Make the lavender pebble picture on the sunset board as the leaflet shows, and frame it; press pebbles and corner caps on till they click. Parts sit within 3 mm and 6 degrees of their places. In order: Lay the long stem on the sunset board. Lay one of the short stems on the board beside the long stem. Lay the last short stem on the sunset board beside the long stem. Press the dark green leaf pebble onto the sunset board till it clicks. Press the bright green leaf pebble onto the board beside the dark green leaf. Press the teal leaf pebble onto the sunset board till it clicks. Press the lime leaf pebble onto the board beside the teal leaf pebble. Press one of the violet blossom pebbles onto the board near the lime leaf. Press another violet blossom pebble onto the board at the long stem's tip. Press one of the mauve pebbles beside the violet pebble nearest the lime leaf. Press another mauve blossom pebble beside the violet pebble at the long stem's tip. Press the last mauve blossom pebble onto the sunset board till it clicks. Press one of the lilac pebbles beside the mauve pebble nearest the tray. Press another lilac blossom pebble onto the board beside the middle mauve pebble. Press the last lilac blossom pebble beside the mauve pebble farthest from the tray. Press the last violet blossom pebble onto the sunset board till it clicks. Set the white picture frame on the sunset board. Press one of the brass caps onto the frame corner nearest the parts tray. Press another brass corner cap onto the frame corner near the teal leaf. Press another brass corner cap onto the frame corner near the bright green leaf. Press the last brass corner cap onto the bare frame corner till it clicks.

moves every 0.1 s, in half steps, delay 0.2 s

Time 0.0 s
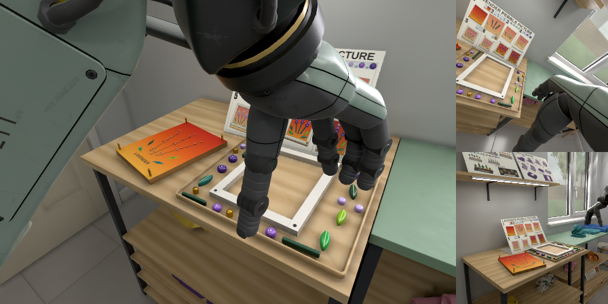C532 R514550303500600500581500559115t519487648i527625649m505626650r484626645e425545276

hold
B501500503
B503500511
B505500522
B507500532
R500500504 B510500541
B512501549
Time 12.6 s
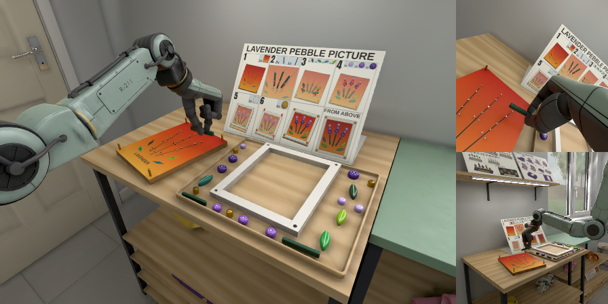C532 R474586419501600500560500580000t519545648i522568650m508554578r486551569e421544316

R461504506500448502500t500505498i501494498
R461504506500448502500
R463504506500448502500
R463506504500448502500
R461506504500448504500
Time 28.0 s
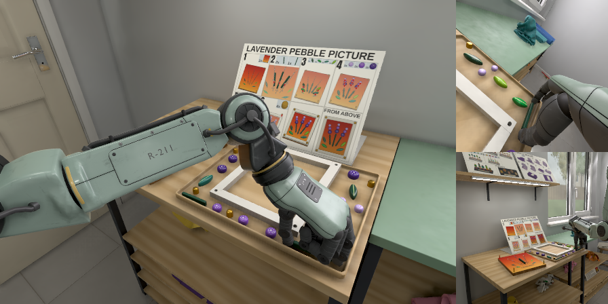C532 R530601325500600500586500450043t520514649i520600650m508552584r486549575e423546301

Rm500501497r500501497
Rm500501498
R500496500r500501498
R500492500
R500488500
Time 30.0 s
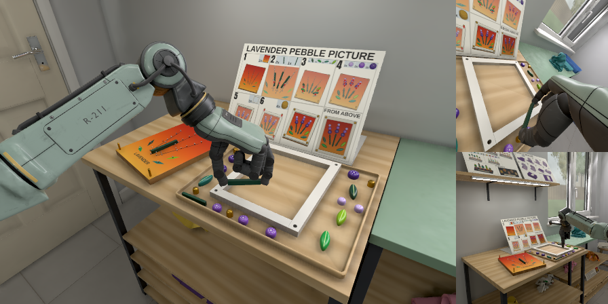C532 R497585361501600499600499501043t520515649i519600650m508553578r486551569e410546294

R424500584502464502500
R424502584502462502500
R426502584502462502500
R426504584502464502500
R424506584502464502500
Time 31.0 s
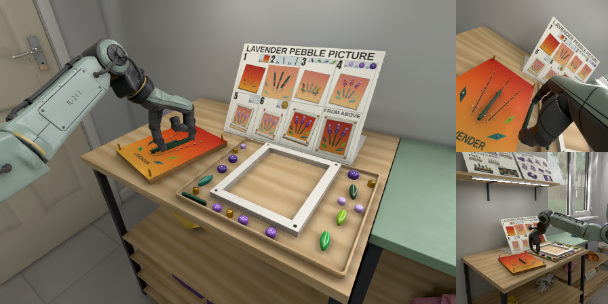C532 R457586405502600499577499563043t520515649i519600650m508553578r486551569e413546302

R449510559502474502500
R461512546502480502500
R472512531502488502500
R484510518502492502500
R493506511
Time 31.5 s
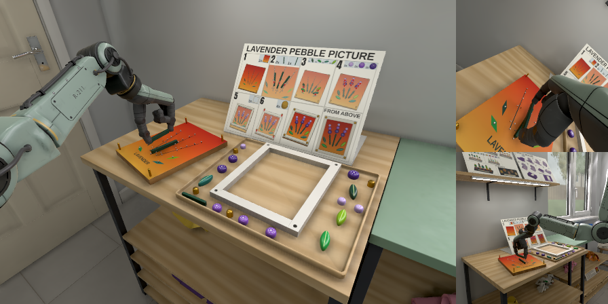C532 R441590423501600499557500582043t520515649i519600650m508553578r486551569e413545313

R497504506502498500500
hold
R500502500
hold
hold
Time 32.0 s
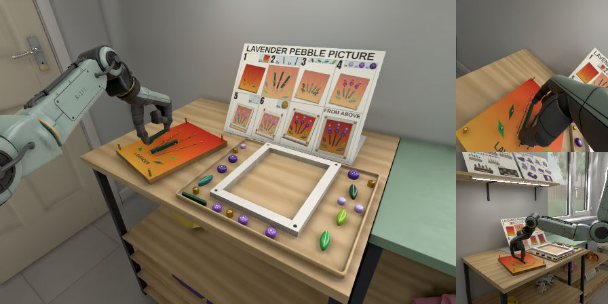C532 R439591426501600500554500584043t520515649i519600650m508553578r486551569e413545313

hold
R500506498500500502500
R500512498500498502500
R500518498t499506500i501493501
R500520498
R500516500
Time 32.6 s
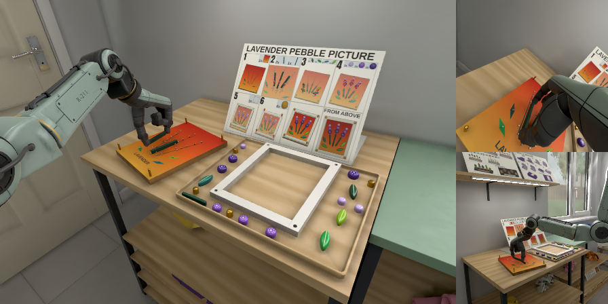C532 R439594425500600500553500584043t519515649i519600650m508553578r486551569e414545313

R500512500
R500508500
R500506500
hold
hold
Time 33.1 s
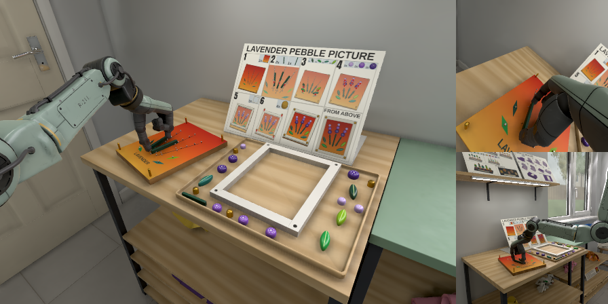C532 R439597425500600500554500584043t518514649i520599651m508553578r486551569e413545312

Rt501505500i500496500
Rt500502500i500498500
Rt500499500i500501500
hold
Rt500499500i500501500
Rt500499500i500501500
Rt500498500i500502500
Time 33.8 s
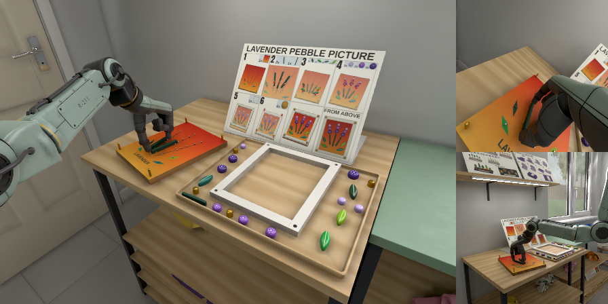C532 R439597425500600500554500584045t518513649i519601651m508553578r486551569e413545312

R500498500
R500494500
R500488500t500498500m500499504r500499503
R500484500t501498500i500499500m500500507r500499506
R500484500m500500507r500498508
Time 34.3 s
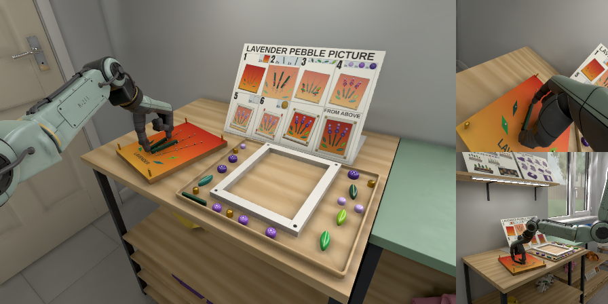C532 R439597425500600500554500584048t518511649i519603651m508553578r486551569e413545312

R500484500i500500499m500500506r500499506
R500484502m500500504r500499504
R500484502i500501500
Rm500500502
Rr500500501
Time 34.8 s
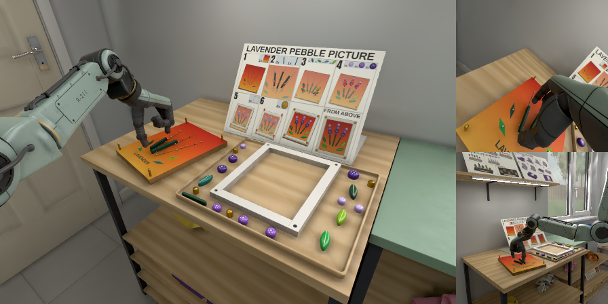C532 R439592425500600500554500584049t519510649i519602650m508552588r486548578e414545313

hold
hold
R503494492500504500500t500504500i500498500
R508488485500510500500t500507500i500494500
R513486473500518500500t500510500i500491500
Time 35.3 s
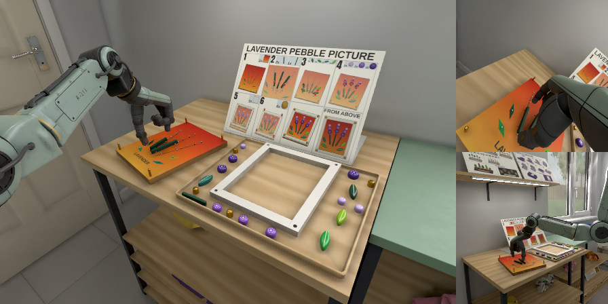C532 R439591425500600500555500584048t519510649i519602650m508552590r486548580e413545313

R518486460500526500500t500511500i500490500
R526488447500534500500t500510500i500490500
R531490435500542500500t500510500i500489500
R536494426498548500500t500509500i500494500
R539494422498552500500t500503500i500494500
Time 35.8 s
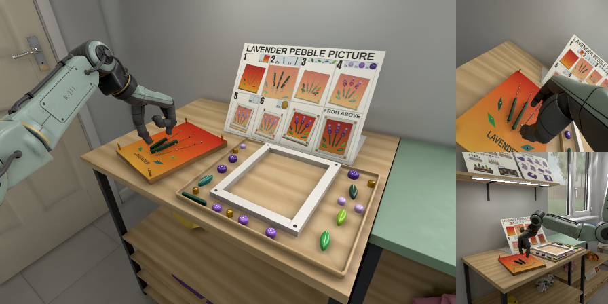C532 R444587414499600501573500569027t519524649i519589650m508552590r486548580e413546307

R539496422498552500500t500503500i500496500
R539498422498552500500t501502499i501494499m499500499r500500499
R539500422498552498500t500501500i500498500m499500500r500501500
R539504420496552498500r500500501
R539506420496552500500i500501500r500500501
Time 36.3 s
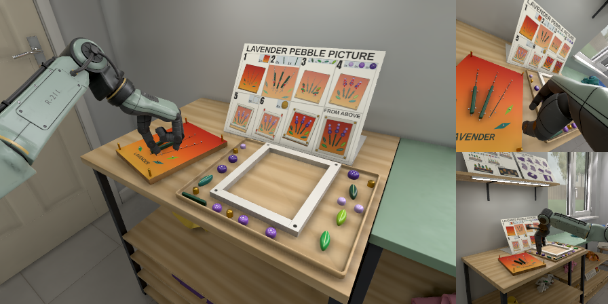C532 R456586390500600502598500521015t520532648i520580650m508552589r486548579e411546296

R537508420498552500500
R536512426498550500500t500501500
R534516431498546500500
R528522443498538500500
R521524454498530500500
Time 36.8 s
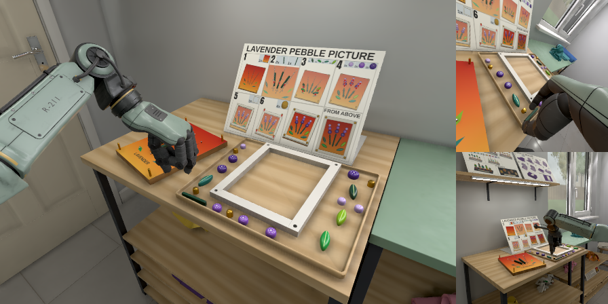C532 R466588369500600502596501474016t519531649i521580650m508552590r486548580e410546292

R513522471498520500500
R508518485498510498500
R505512492498506498500
R502508498498502500500
hold
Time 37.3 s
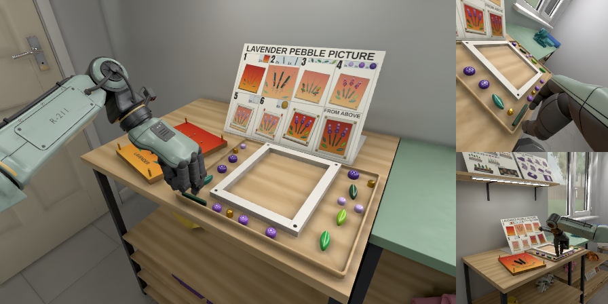C532 R469594362500600501591500458016t519532649i521580650m508552590r486548580e409546291

R500502500
hold
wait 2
R501502510497500492500
R502502518492500483500
R502504522492500481500
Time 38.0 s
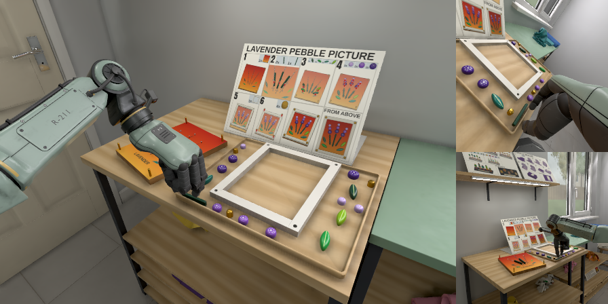C532 R470594362500600500591500457016t519532649i521580650m508552590r486548580e409546291

R500508520494500485500
R501510512495500491500
R500514502
R500514498
R500510498
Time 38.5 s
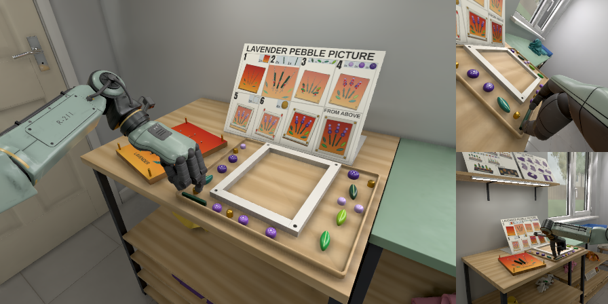C532 R471596366514599493589484458016t519532649i521580650m508552590r486548580e411546296

R504504498
R508504497
R511504495
R511504495
R511504495t501499500
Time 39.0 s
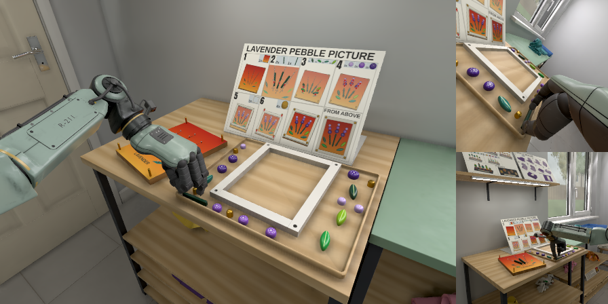C532 R472598366514599494589485458016t519532649i521580650m508552590r486548580e411546296

R508502497
R506496497
R502490498
R500482500
R500478500
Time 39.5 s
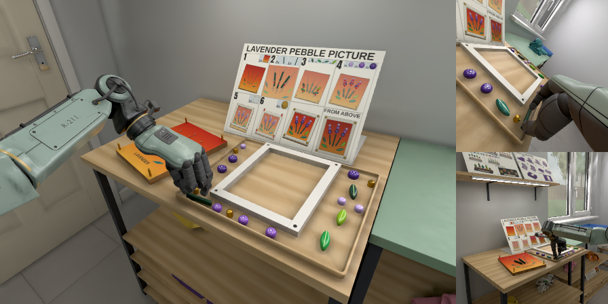C532 R474597365514599494589485458016t520531649i521580650m508552590r486548580e411546296

R500486500
hold
hold
R507498495500502500500
R516496486
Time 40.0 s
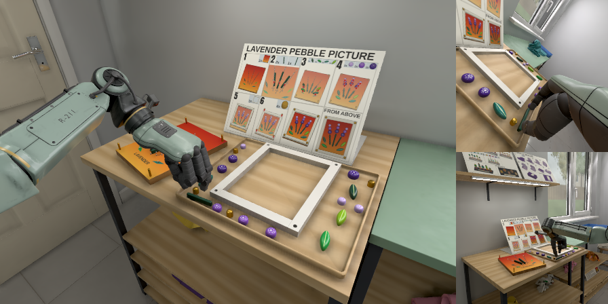C532 R474594365514599493589485458016t520531649i521580650m508552590r486548580e411546296

R526498479500504500500
R531500475500506500500
R533500473500506498500
R535502472500506498500
R533504471500508500500
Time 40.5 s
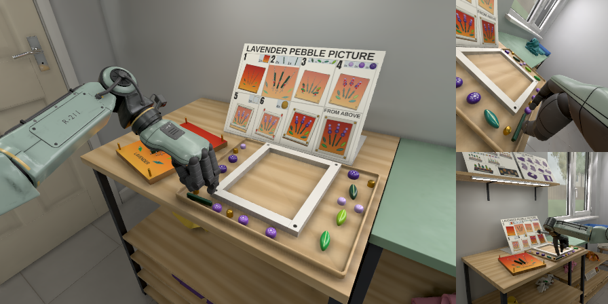C532 R479593361513599493588485455016t520531649i521580650m508552590r486548580e411546295

R533506473500506500500
R531506477498504498500
R524506481498504498500
R513510489
R502512496
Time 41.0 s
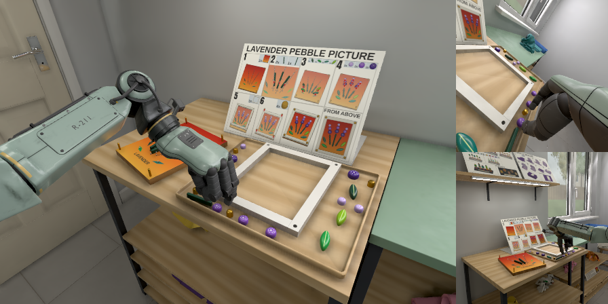C532 R489595353513599492585485450016t520531649i521580650m508552590r486548580e410546294

R498512500
R500510502
R506506501
R510506499
R512506501t501501500
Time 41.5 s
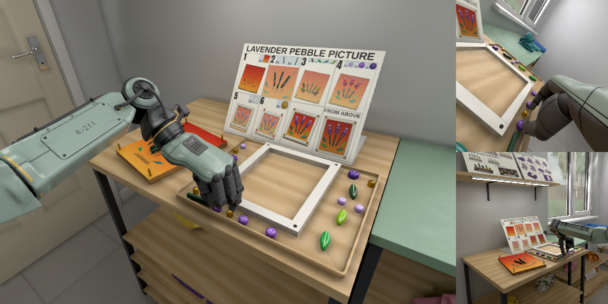C532 R490597352513599492585484449016t519531648i521580650m508552590r486548580e410546294

R512508501
R512508499t503503500
R512506499t503503500
R514506500t504504500
R514506500
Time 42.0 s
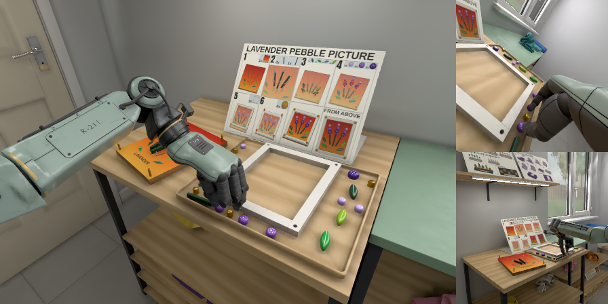C532 R492597352513599493585485450018t517530649i521580650m508552590r486548580e411546296

R508500501t504504500
R504492500
R502482500
R498478500t499499500
R498486500t498498500
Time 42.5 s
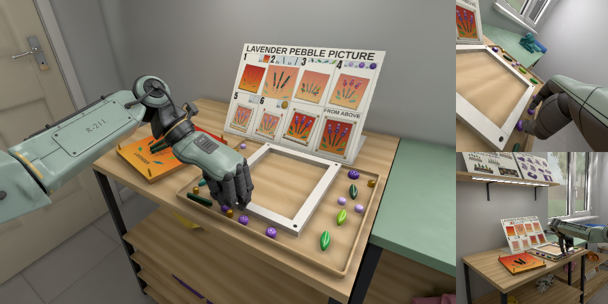C532 R495596352513599492585485449014t521534649i521580650m508552590r486548580e412547297

R500496500
hold
hold
R496492502502502502500t500498500i500502500
R489482505504502504500t500494500i499505500
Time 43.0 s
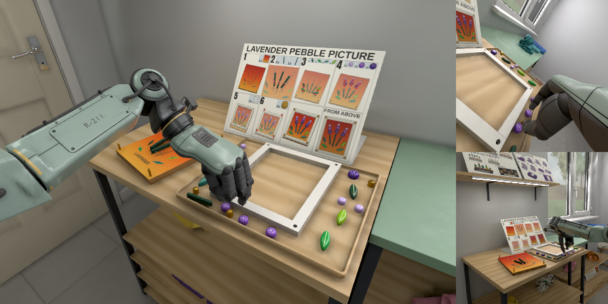C532 R495593352513599492585484449016t520532649i521580650m508552590r486548580e412546297

R479476512505500507500t500491500i499509500
R464478520507500511500t500490500i499510500
R447486528508502515500t500489500i499511500
R436498533508502517500t500489500i500511500
R442514530t500490500i500510500
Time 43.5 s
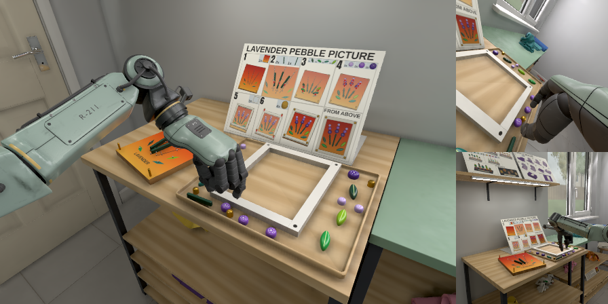C532 R488588356507600497585492448031t519522649i520591650m508552590r486548580e412546297

R455522525502500504500
R470524515
R485520508
R494514503
R498508502
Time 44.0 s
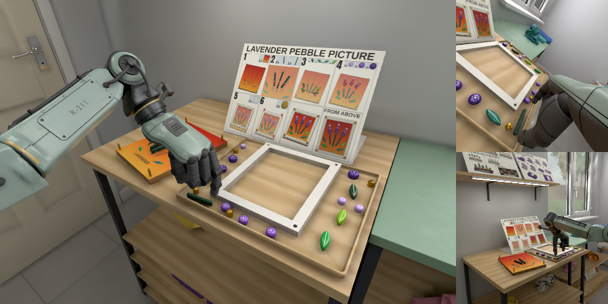C532 R475593363501600500585499447048t520510649i520602650m507552590r486548580e412546297

R500504500
R500502500
hold
hold
hold
R506502501t500499500i500501500
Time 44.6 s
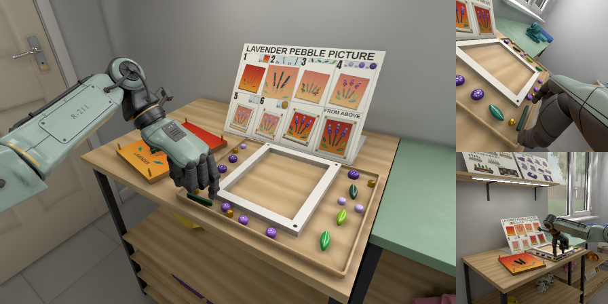C532 R474595363501600500585499447048t520510649i520602650m507552590r486548580e412546297

R510506501500500502500
R508510503t500499500
R504514502
R502520500
R500524498
R500522498
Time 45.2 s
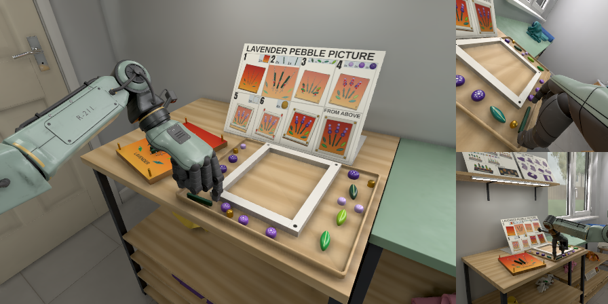C532 R476597363500600500585500447050t520509649i520603650m507552590r486548580e412546298

R500518500
hold
R500502500
hold
hold
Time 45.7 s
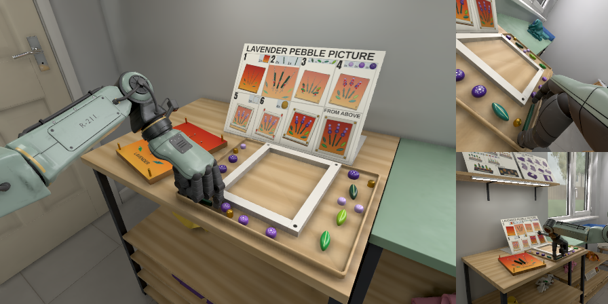C532 R476602363500600500585500447050t520509649i519603650m507552590r486548580e412546298

R500500500t500504500i500497500
R500498500t500505500i500495500
Rt500505500
R500498500t500505500i500495500
Rt500502500i500498500r500500499
Rt500506500i501494500m501500497r500500497
Rm501500496r500500496
Rt500507500i501493500m500500496r500500496
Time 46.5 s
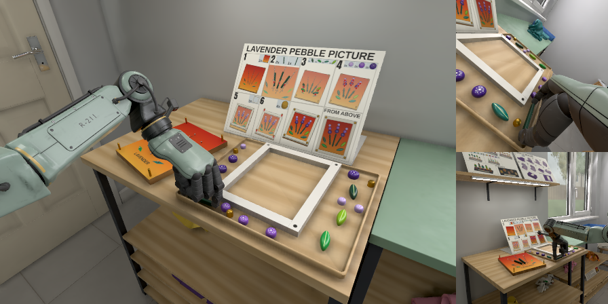C532 R476601363500600500585500447044t520513649i519599650m507552590r486548580e412546298

R500496500m500500496r500500496
R500494500m500500496r500500497
R500488500m500500496r500501497
R500480500m500500496r500501497
R500472502502498500500
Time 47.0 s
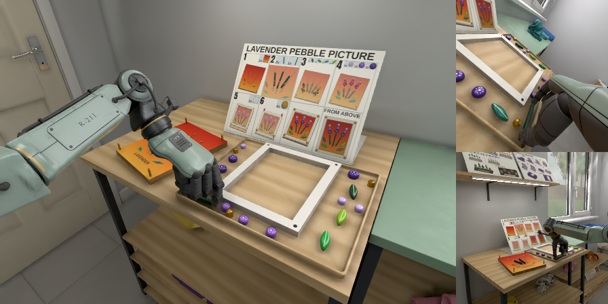C532 R476600363500600500585500447043t519514649i520599650m508552583r486549573e412546298

R497466506500496500500m500501497r500501498
R490460517500490500500
R480460534500482500500
R470468557500470500500
R460478574500460500500
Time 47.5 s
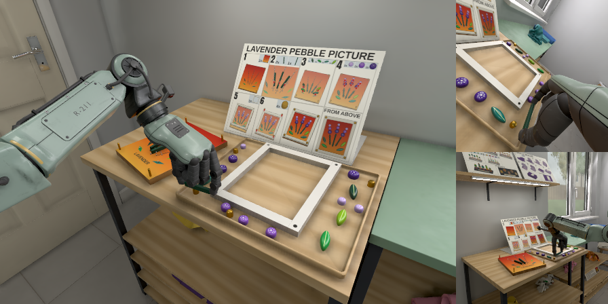C532 R475591366500600500588500453043t519514649i520599650m508553578r486550570e412546299

R454488586500452500500
R452494591500450502500
R449498595500448502500
R449502595502448500500
R452508589502450500500t502507500r500501499
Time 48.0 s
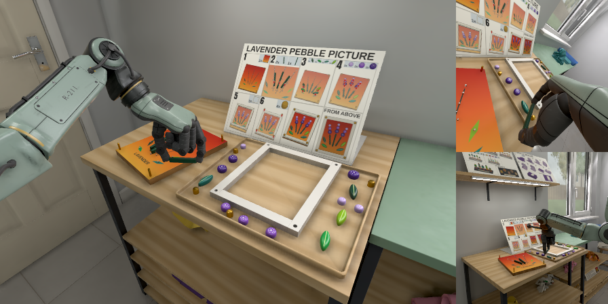C532 R463586389500600499600500493043t519514649i520599650m508553578r486550570e413546306

R455510582502454502500
R463512566502462502500
R472512551504472502500
R482512534504480502500
R489510523502488500500
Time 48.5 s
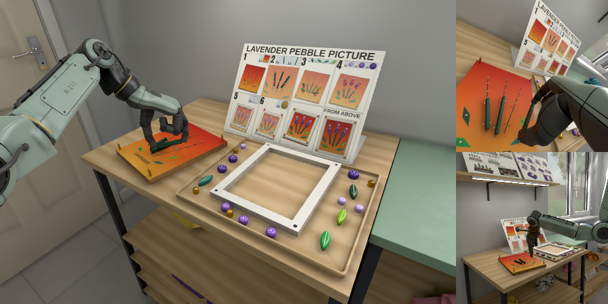C532 R451589410500600499594500534043t521514649i520599650m508553578r486551569e413545313

R495508511502494500500t499506499
R497506506
R500504500
hold
hold
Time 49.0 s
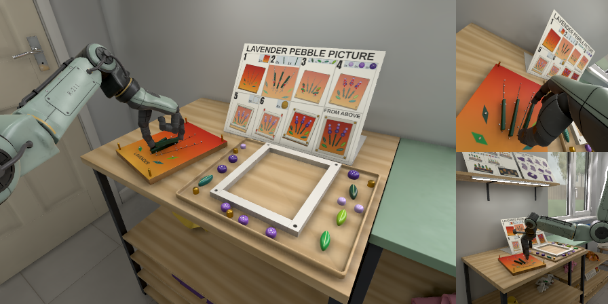C532 R448591415500600500591500542043t520514649i520599650m508553578r486551569e413545314

hold
R500506500500498500500
R500514500
R502520500500498500500
R502522498
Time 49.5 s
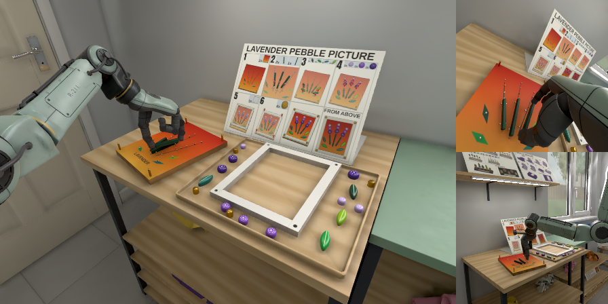C532 R449593415500600500590500543043t520514648i520599650m508553578r486551569e413545313

R500518498
R500512500
R500508500
R500506500
hold
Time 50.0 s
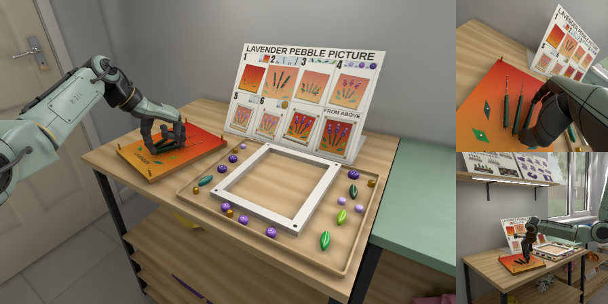C532 R449597415500600500590500544043t520514648i520599650m508553578r486551569e413545313

hold
Rt501505500i500495500
Rt500502500i500498500
Rt500499500i500501500
hold
Rt500499500i500501500
Rt500499500i500501500
Rt500497500i500503500
hold
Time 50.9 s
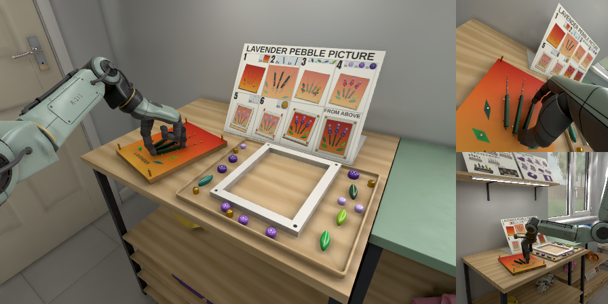C532 R449597415500600500590500543046t520512649i520601650m508553578r486551569e413545312

hold
R500496502i500499500m500499505r500498505
R500492502i500499500m500499508r500498507
R500488500m500499508r500498508
R500486500m500500506r500499505
R500484500m500500504r500500503
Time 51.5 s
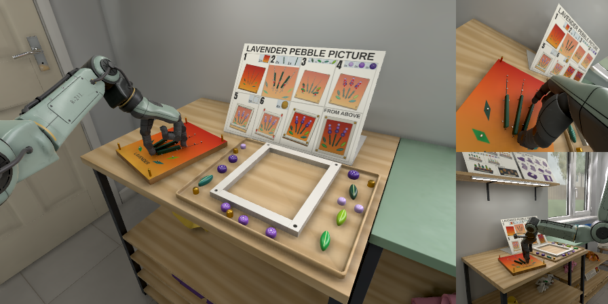C532 R449597415500600500590500543049t520510649i520602650m508552583r486549574e413545313

R500484500r500500502
R500484500
R500486500
R500492500
R500496500
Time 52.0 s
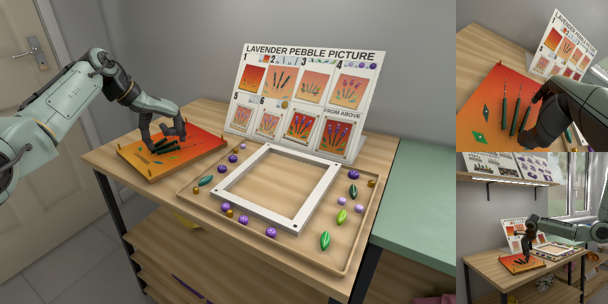C532 R449592415500600500590500544049t520510649i520602650m508552589r486549580e413545313

hold
hold
R507494495500502498500t500503500i500499500
R513488489500504498500t500506500i500495500
R526486481500508500500t500509500i500492500
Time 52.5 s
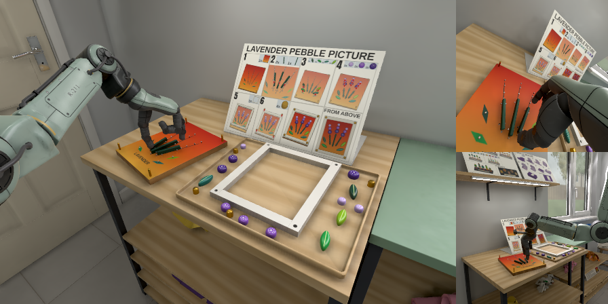C532 R449591415500600500590500543048t520510649i520602650m508552589r486548580e413545313

R541486470500512500500t500510500i500490500
R559488458500516500500t500511500i500490500
R570492447500520500500t500510500i500489500
R579492440500524500500t500509500i501489500
R585490437498526500500t500509500i501489500
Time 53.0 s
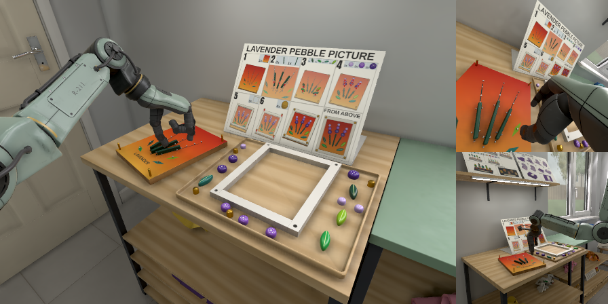C532 R462587405500600501595500531026t520525649i520588650m508552589r486548580e414545309

R590492435498526500500t500509500i501494500
R590494435498526498500t500503500i500495500
R588496435498528498500t500503500
R588496435498528498500t500502499i500495499r500500499
R590498435498526498500t499500500i500499500r500500501
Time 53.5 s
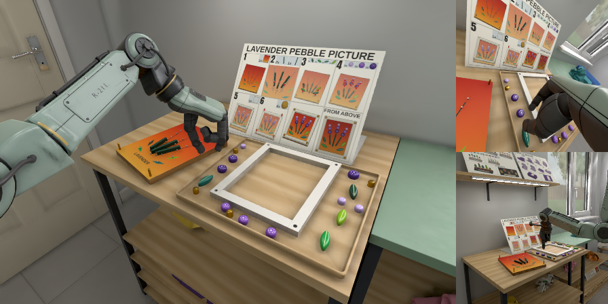C532 R484585389499600500600501509011t520535649i521577650m508552589r486549580e416546307

R590500435500526498500t500501500r500500501
R590502435500526498500
R590502435498526498500t500501500
R590504435498528498500r500500499
R589506437498528498500
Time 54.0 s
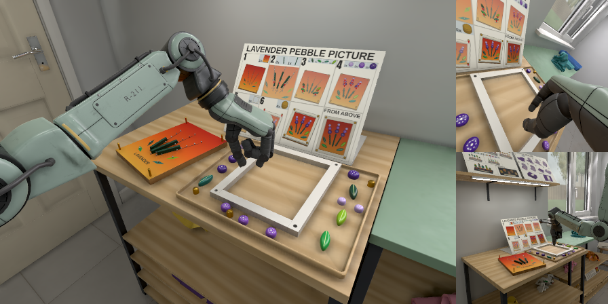C532 R512585368499600501598501481008t520536649i521575650m508552589r486549580e423545308

R589508437498526498500
R587508437498526498500
R583512441498524498500
R576514446498522498500
R561518456498518498500
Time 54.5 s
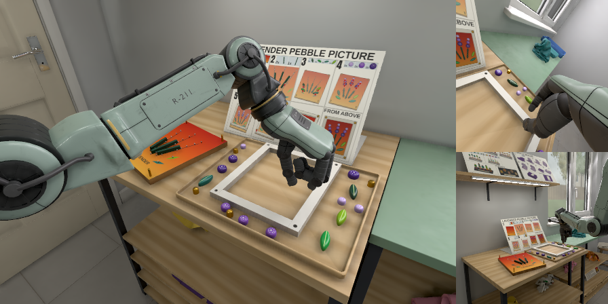C532 R536588351499600500590501457008t520536649i521575650m508552589r486548579e436542312

R544522469498514498500
R526522481498508498500
R515518492500504498500
R506512497
R502506498
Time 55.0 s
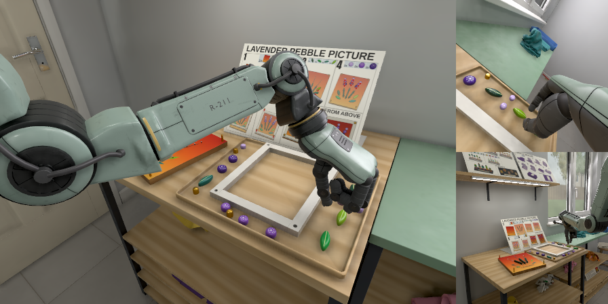C532 R547593343500600500585500447008t520536649i521575650m508552589r486548579e444539313

R500504500
R500502500
hold
hold
R508500503493502491500
R516502504488502483500
